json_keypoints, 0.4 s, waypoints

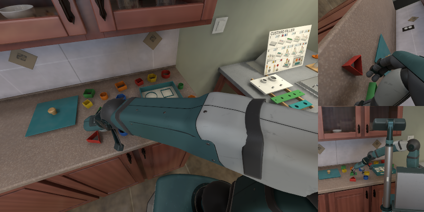R 261 427 980, 44 5 -89, -12 99 0, 54, tips 15 12 125, 24 81 126, 6 82 125. Base. Head 6 50. Camera 17 181 1426, 64 7 -76, 11 -99 0
{"arm": {"points": [208.1, 421.0, 1087.1, 265.8, 390.5, 979.8, 257.2, 463.9, 979.8], "thumb": [15.2, 12.4, 124.7], "index": [23.8, 81.0, 125.5], "middle": [6.4, 81.7, 125.2]}, "base": [0.0, 0.0, 0.000], "head": [0.106, 0.867]}

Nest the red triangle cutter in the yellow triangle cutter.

{"arm": {"points": [162.4, 448.7, 1076.2, 236.6, 433.9, 976.0, 213.4, 504.4, 975.8], "thumb": [15.3, 12.2, 124.6], "index": [23.7, 81.1, 125.5]}, "base": [0.4, 0.0, 0.000]}
